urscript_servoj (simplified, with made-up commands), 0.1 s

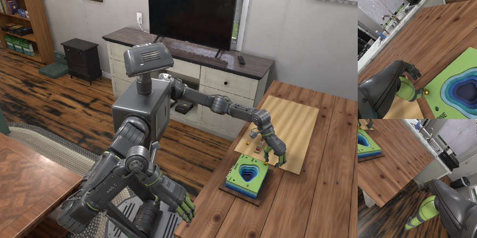R joints -32 68 80 133 90 -101 22, 301 -420 1085, -1 -1 -100, 100 0 -1, 96, tips 15 -12 123, 21 106 124, 4 106 125, -13 107 122, -28 104 102. L joints 65 20 -53 80 46 -75 21, 638 62 931, 0 0 -100, -91 42 0, 31, tips 15 -24 124, 24 -70 125, 7 -70 126, -10 -40 65, -22 -39 59. Torso joints 398. Base. Camera 447 -947 1829, -20 79 -58, 96 27 2
right: servoj([-0.5651, 1.1873, 1.4034, 2.3278, 1.5756, -1.7714, 0.3833])
right: rq_move(0)
right: set_thumb([0.015, -0.012, 0.123])
right: set_index([0.021, 0.106, 0.124])
right: set_middle([0.004, 0.106, 0.125])
right: set_ring([-0.013, 0.107, 0.122])
right: set_little([-0.028, 0.104, 0.102])
left: servoj([1.1413, 0.3415, -0.9260, 1.3893, 0.7983, -1.3160, 0.3675])
left: rq_move(173)
left: set_thumb([0.015, -0.024, 0.124])
left: set_index([0.024, -0.070, 0.125])
left: set_middle([0.007, -0.070, 0.126])
left: set_ring([-0.010, -0.040, 0.065])
left: set_little([-0.022, -0.039, 0.059])
set_torso([0.398])
set_base([0.000, 0.000, 0.0000])

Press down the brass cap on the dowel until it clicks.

right: servoj([-0.5672, 1.1914, 1.3975, 2.3239, 1.5724, -1.7660, 0.3832])
left: servoj([1.1178, 0.3388, -0.9333, 1.3734, 0.7843, -1.2873, 0.3615])
left: set_ring([-0.010, -0.041, 0.066])
left: set_little([-0.021, -0.039, 0.059])
set_base([0.000, 0.000, -0.0001])
